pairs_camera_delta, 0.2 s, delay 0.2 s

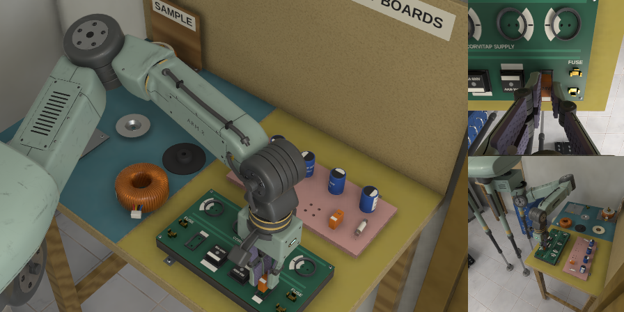R 53 191 1124, 0 70 72, 77 46 -45, 12. Base. Camera 1008, 0 -70 -71

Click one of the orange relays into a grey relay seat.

position x=+0 y=+2 z=+1 rotation rx=-0.3 ry=+0.0 rz=-0.1 grip=-12 | base forward=+0 left=+0 turn_left=+0.0
